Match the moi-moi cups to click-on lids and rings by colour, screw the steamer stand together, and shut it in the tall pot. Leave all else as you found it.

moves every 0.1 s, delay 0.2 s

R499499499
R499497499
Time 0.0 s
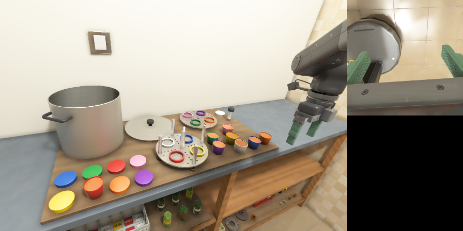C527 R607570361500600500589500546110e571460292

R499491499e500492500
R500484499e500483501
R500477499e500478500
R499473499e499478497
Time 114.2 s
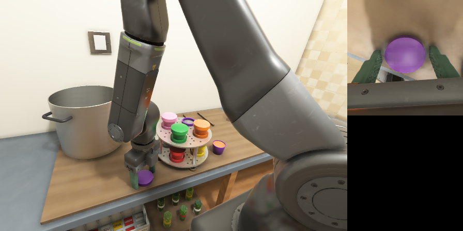C527 R481608346500600500554499584072e486459325

hold
hold
hold
hold
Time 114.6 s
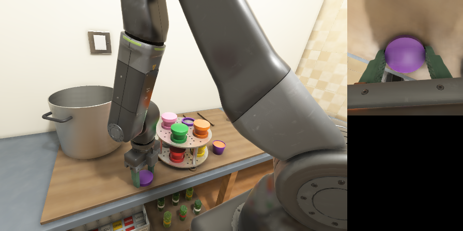C527 R481608346501600500554499584058e486459325

R501487499
R501473499
R501459499
R501450499
R502445500
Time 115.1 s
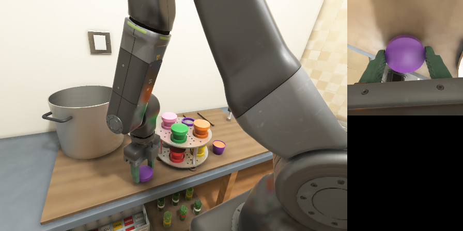C527 R481598346500600500554499584058e494451320

R503444501500499500500
R509446504500497500500
R518450509500495500500
R531462516500492500500
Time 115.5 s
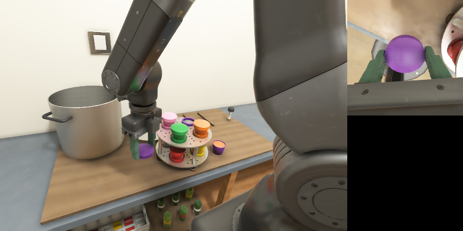C527 R482574346500600501552499585058e516437310

R541476522500489500500
R547488526500487499500
R549495528500486499500
R550498528500486499500
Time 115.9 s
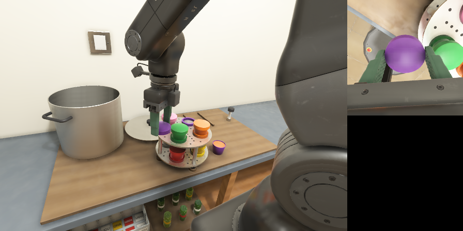C527 R498562355499600500539500592058e533432307

R551499527500486499500
R551499527501486499500
R550498528501486500500
R550498528500486500500
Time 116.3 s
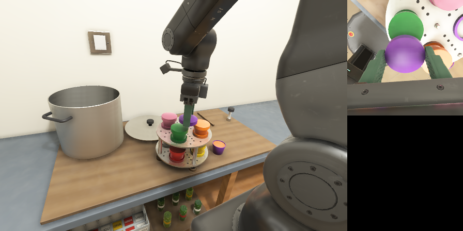C527 R519561367500600500519500598058e539432311

R550500528500486499500
R549506527501487499500
R546515526501487499500
R537530521501490499500
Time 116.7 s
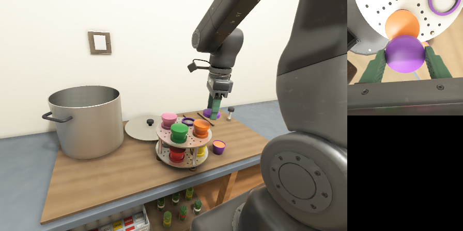C527 R540561380499600500499500600058e544433318

R525544514500493499500
R513551507500496499500
R505551502
R500541499
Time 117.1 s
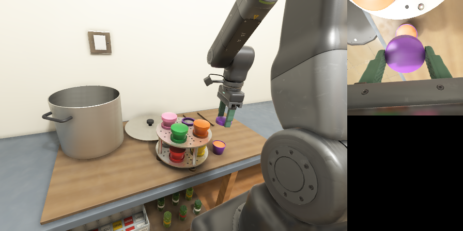C527 R551577387500600499487501599058e544440338

R499529499
R500515499
hold
hold
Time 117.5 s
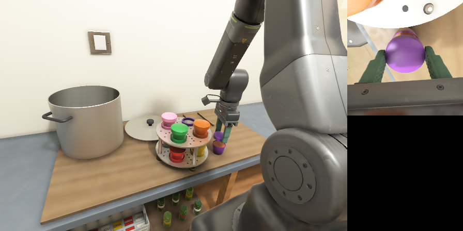C527 R552591387500600500487500599058e542448350

hold
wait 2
R499499499
hold
hold
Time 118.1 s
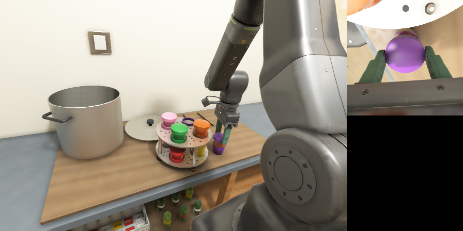C527 R551591387500600500487500599058e542448350

hold
R500508499
R500515499
R500517499
R500515499
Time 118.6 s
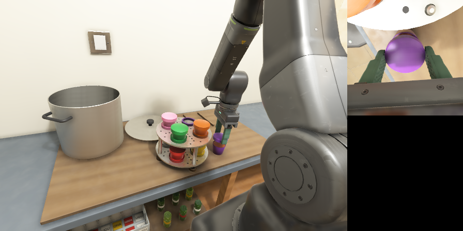C527 R551593387500600500487500599058e541450353

R500513499
R500511499
R500510499
R500513499
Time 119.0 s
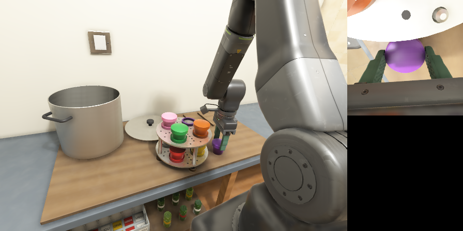C527 R551599387500600500487500599058e540453358

R500514499
hold
hold
hold
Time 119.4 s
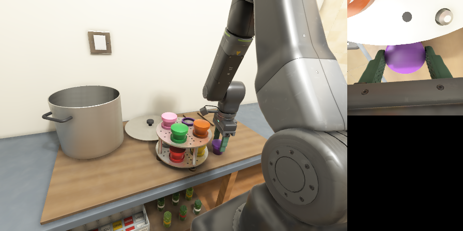C527 R551600387500600500487500599059e540454359

R500497499
R500482499
R500463499
R500449498
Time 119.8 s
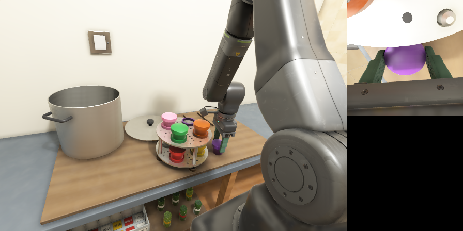C527 R551600387500600500487500599058e540452357

R500444499
R497445500500501500500
R485452504500505500500
R471461508500509500500
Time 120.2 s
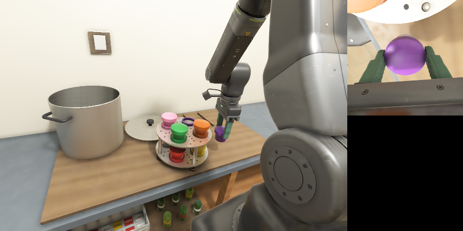C527 R551578387500600500487500599058e544439336

R458476513500512500500
R450489516500515500500
R448497516500516501500
R452499515500514501500
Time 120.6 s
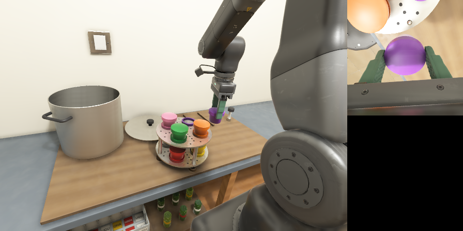C527 R537564390501600500502500600058e539437329

R466505510500510501500
R481511506500506501500
R492509502
R498503500501501500500
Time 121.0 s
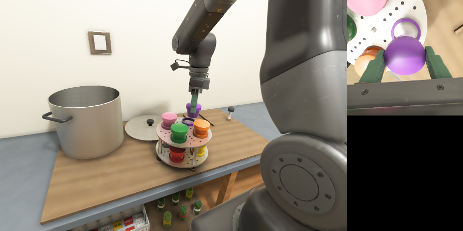C527 R519565396500600500520500598058e532440334

hold
hold
hold
hold
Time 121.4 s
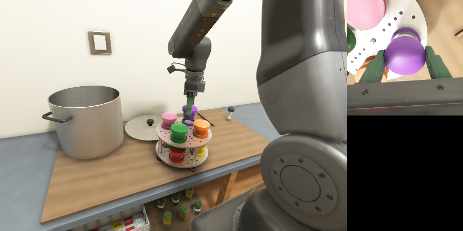C527 R518567396500600500522500598058e531441334

R501499499
hold
R501499499
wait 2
R501506499
R502512500
R501514500
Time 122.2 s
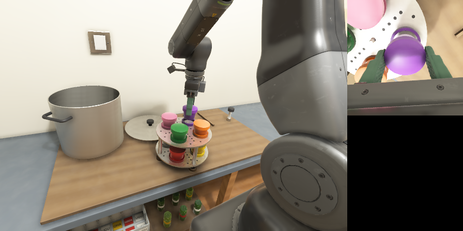C527 R519568396500600500522499598058e531441335

R501511499500500500514
R500506498
R501501499
hold
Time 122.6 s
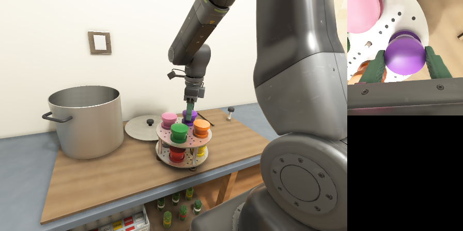C527 R519573396500600500522500598066e529443338

hold
hold
R500488499
R500475499
R503463501
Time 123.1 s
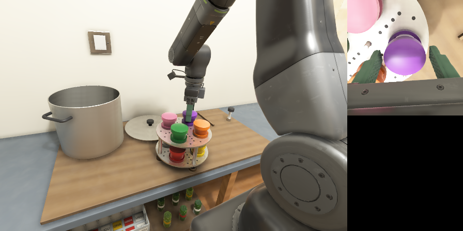C527 R519573396500600500522500598072e530442337

R508459506500500500497
R520471518
R531490528
R537506534
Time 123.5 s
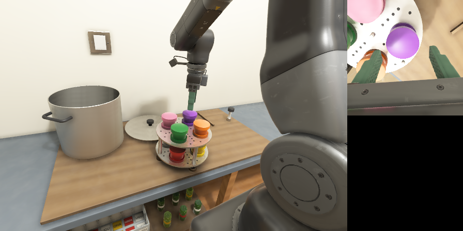C527 R521557399500600501522499598072e536438331

R538512535
R539513535500500500494
R538513534500500500492
R538514534
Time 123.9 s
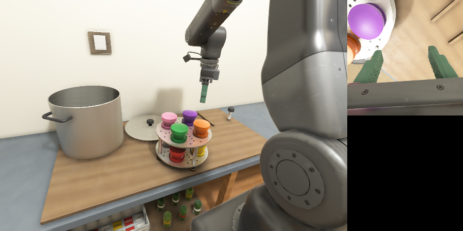C527 R537560414500600500522500598063e540444344

R538513534501500499497
R538513534
R537513533501500500497
R537513534
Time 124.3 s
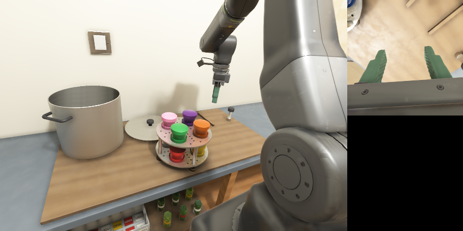C527 R553566429500600500522500598058e546452358

R538513534
R538513534
R537513533501500499495
R535513532
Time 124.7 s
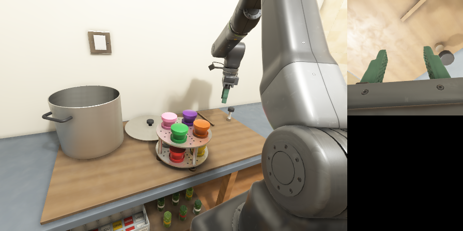C527 R569572445499600500522500598055e554464371

R532513529
R523515520
R512515510
R503509503
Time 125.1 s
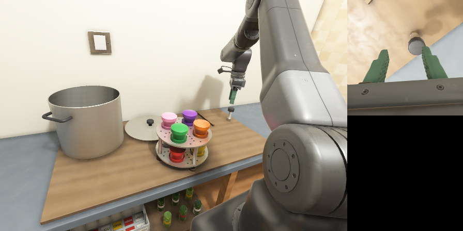C527 R584578459500600500522500598050e561477381

hold
R499499499
hold
hold
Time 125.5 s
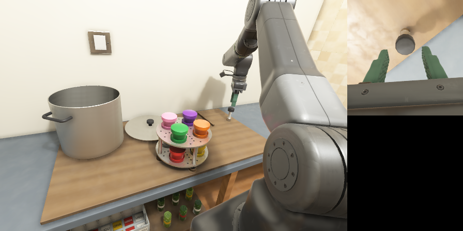C527 R585582461500600500522500598050e562480382

hold
hold
R499498498
hold
R499498499
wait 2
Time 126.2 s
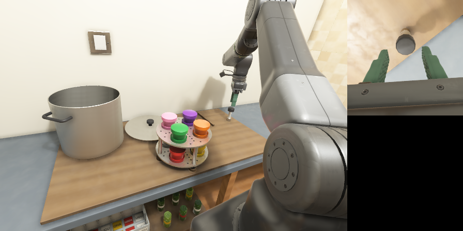C527 R585582461500600500522500598050e561479382

R500507499
R500515499
R500520499
R500520499
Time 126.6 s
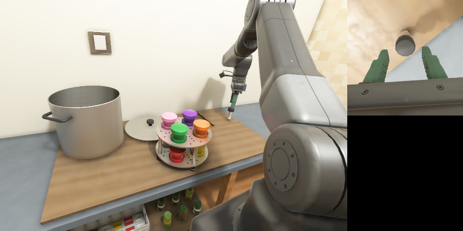C527 R585585461500600500522500598050e562481383

R500517499
R500512499
hold
R499501499
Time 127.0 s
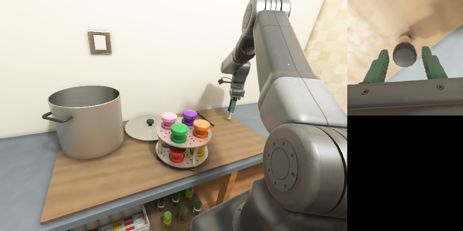C527 R586593461500600500522500598050e562485385

hold
R499499499500500500471
hold
hold
hold
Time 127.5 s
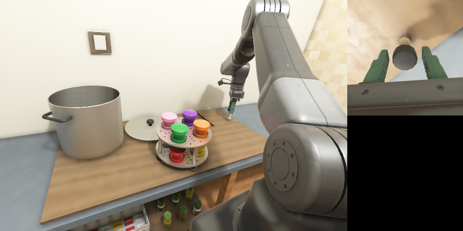C527 R585593461500600500522500598050e562485385

hold
hold
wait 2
R499486497
R495474493500498500500
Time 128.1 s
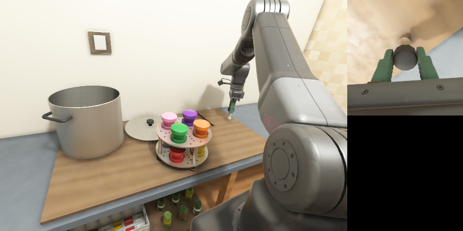C527 R585593461500600500522500598034e562485385

R484469482500492500500
R473471471500487500500
R466473464500484500500
R464475461499483500500
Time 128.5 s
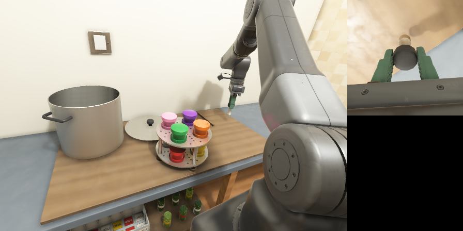C527 R579582454500600501511499599034e558473378

R464477461499483500500
R464477461500483500500
R464477461500483500500
R464476461500483500500
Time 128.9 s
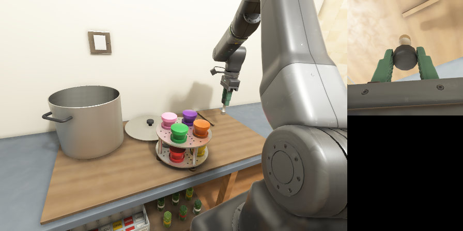C527 R564572438500600500486500599034e550458364

R464476461499483500500
R464477461499483500500
R463477461499483501500
R463477461500483501500
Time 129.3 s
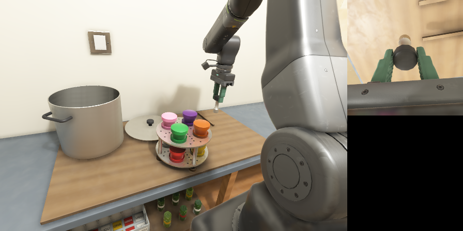C527 R549562421501600500461500592034e544446348

R464477462500483500500
R464477462500483500500
R464476461499483500500
R464477461499483500500
